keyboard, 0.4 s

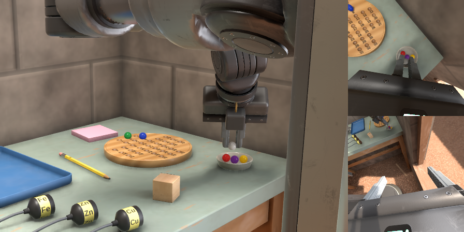R 588 139 591, -48 65 59, 77 0 64, 110. L 113 303 971, 4 84 53, 100 -1 -7, 13. Camera 360, 0 26 97, 100 -1 0

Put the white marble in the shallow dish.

L> d5 f2 s3 e1 x13
